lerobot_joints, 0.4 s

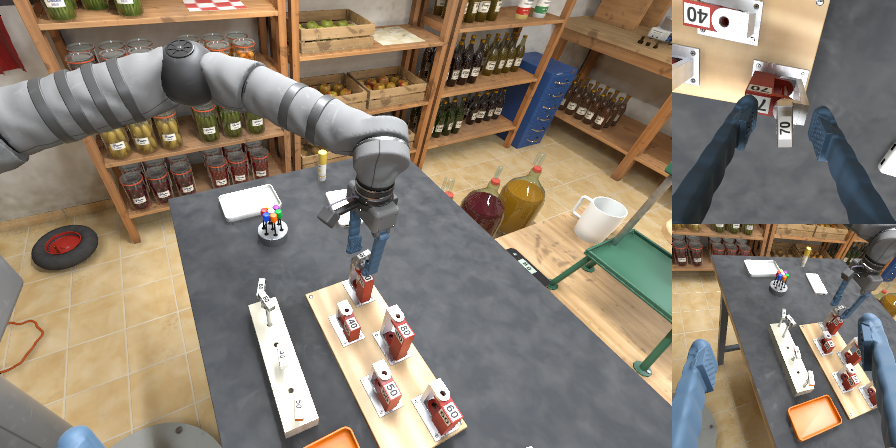R joints 33 50 34 144 -92 113 -55, 282 -210 1256, 33 85 -41, 90 -15 42, 124. L joints 101 17 -108 64 -104 98 -155, 654 119 981, 0 1 -100, -19 98 1, 47. Camera 446 -298 1510, 24 68 -69, 96 -28 6
{"right_j1.pos": 33.3, "right_j2.pos": 49.5, "right_j3.pos": 33.8, "right_j4.pos": 143.7, "right_j5.pos": -92.0, "right_j6.pos": 112.7, "right_j7.pos": -55.1, "right_grip.pos": 100, "left_j1.pos": 100.7, "left_j2.pos": 17.5, "left_j3.pos": -108.3, "left_j4.pos": 64.0, "left_j5.pos": -104.2, "left_j6.pos": 97.7, "left_j7.pos": -155.2, "left_grip.pos": 38}

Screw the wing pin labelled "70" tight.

{"right_j1.pos": 33.3, "right_j2.pos": 49.5, "right_j3.pos": 33.8, "right_j4.pos": 143.7, "right_j5.pos": -92.1, "right_j6.pos": 112.7, "right_j7.pos": -55.1, "right_grip.pos": 100, "left_j1.pos": 100.8, "left_j2.pos": 17.4, "left_j3.pos": -108.5, "left_j4.pos": 63.8, "left_j5.pos": -103.9, "left_j6.pos": 97.8, "left_j7.pos": -157.8, "left_grip.pos": 41}
